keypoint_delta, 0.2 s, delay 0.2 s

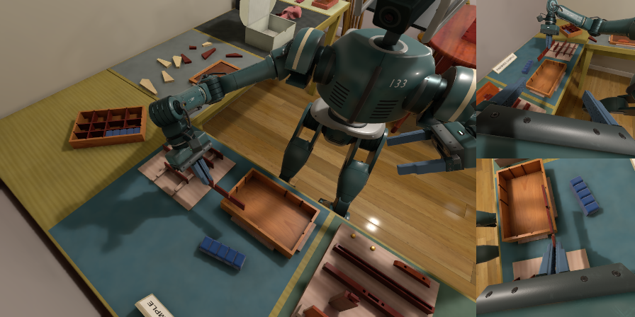R -70 556 361, 41 85 -32, -61 0 -79, 4. L 362 398 332, -86 50 14, 32 29 90, 110. Base. Camera 655, 2 79 62, 100 -3 0

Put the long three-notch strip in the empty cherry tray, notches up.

R600504470499499497505499504 L500500500 B500500500
